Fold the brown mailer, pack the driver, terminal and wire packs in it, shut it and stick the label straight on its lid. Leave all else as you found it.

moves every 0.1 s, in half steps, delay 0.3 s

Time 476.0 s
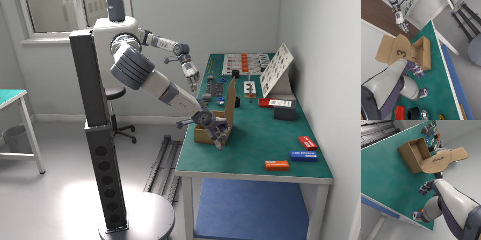C526 R529660516541590490523500597057t515511625i523582626m506583625r490541567l479539559e460560458 L507650655525597504482500598036t515479625i524428626m506427626r490460567l478461560e435591732

R480502484500508500500e527454518 B496491522
R480500486500508500500e516466515 B496491523
R480500484500510500500 B496491524
R479500480500510500500 B496491524
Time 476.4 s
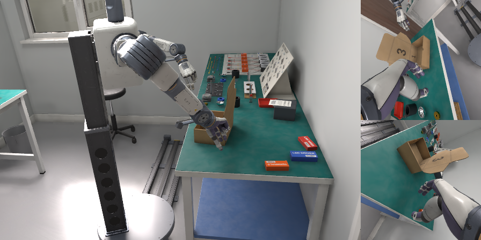C526 R530660516541590490523500597057t515511625i523582626m506583625r490541567l479539559e470553459 L502650656525597506477500597036t515479625i524428626m506427626r490460567l478461560e426591730

R481500480500510500500 B495490524
R481500482500510500500 B495490525
R479500482500510500500 B494490526
R479500480500510500500 B494491526
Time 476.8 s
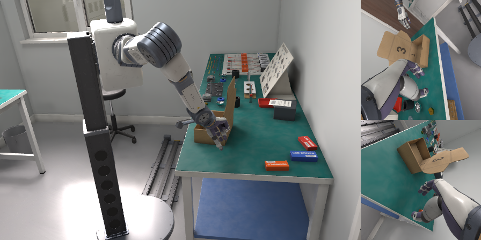C526 R530660517541590490523500597057t515511625i523582626m506583625r490541567l479539559e480547462 L497650658524597507470500595036t515479625i524428626m506427626r490460567l478461560e416591726

R479500480500510500500 B494490526
R481500480500512500500 B495490526
R483500479500512500500 B494490526
R483500479500510500500 B493491525
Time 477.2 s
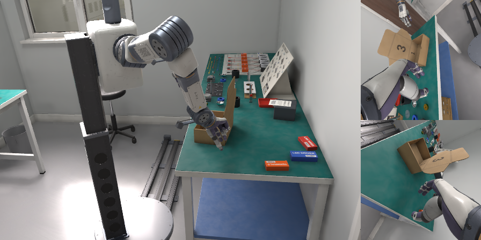C526 R530660517542590490523500597057t515511625i523582626m506583625r490541567l479539559e488543464 L491650659524597509463500593036t515479625i524428626m506427626r490460567l478461560e405591722

R481500482500510500500 B493491526
R481500482500510500500 B494491526
R483500481498510500500 B494491525
R485502481498510500500 B493492524
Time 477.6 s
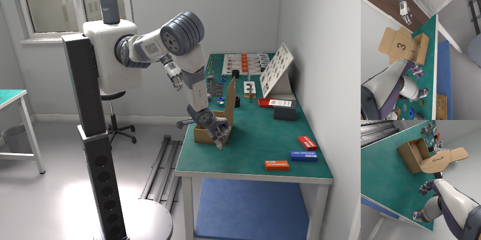C526 R530660516541590490523500597057t515511625i523582626m506583625r490541567l479539559e496540466 L484650660523597511456500590036t515479625i524428626m506427626r490460567l478461560e393591716

R485500481500510500500 B493492524
R483500481500510500500 B494492523
R486498483500508500500 B494493522
R488502482500508502500 B494494522
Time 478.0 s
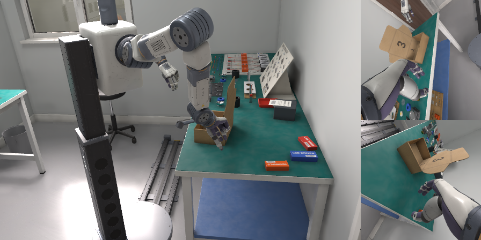C526 R530660517541590490523501597057t515511625i523582626m506583625r490541567l479539559e503539469 L477650661522597513450500587036t515479625i524428626m506427626r490460567l478461560e382591710

R490500484500508500500 B494494521
R490500484500508500500 B494494520
R491500486500508500500 B494494518
R491500486500508500500 B495495517
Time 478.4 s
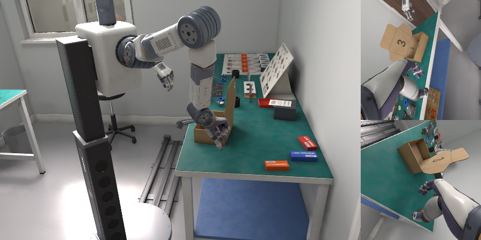C526 R530660517541591490522500597057t515511625i523582626m506583625r490541567l479539559e508538472 L470650661521597514444500583036t515479625i524428626m506427626r490460567l478461560e373591704

R493500487500506500500 B495495516
R493500487500506500500 B496496515
R493500489500506500500 B496496514
R494500491 B496497512
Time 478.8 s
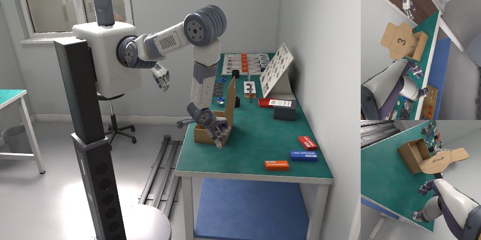C526 R530660517541591490523500597057t515511625i523582626m506583625r490541567l479539559e513538474 L464650661521597515440500580036t515479625i524428626m506427626r490460567l478461560e365591698

R494500491500504500500 B496497510
R494500491 B497497509
R496500493500504500500 B498498508
B498499506
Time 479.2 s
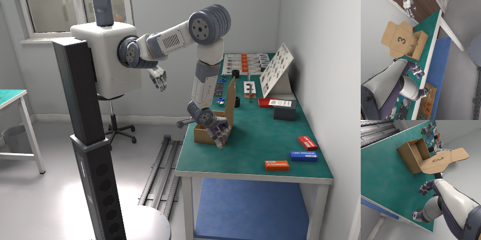C526 R530660517541591491522500597057t515511625i523582626m506583625r490541567l479539559e516537476 L460650661520597516437500578036t515479625i524428626m506427626r490460567l478461560e359591694

R498500498 B499499504
B499499503
hold
hold
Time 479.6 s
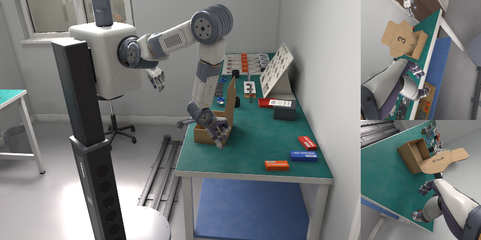C526 R530660517541591491522500597057t515511625i523582626m506583625r490541567l479539559e517537477 L457650661519597516435500576036t515479625i524428626m506427626r490460567l478461560e356591692

hold
hold
Re494500493
Re483502479
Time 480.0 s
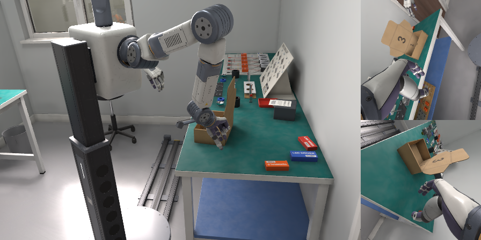C526 R530660517542590491522500598057t515511625i523582626m506583625r490541567l479539559e518537477 L457650661519597517435500576036t515479625i524428626m506427626r490460567l478461560e355591691

Re472506467
Re469508464
Re470508466
Re470508468
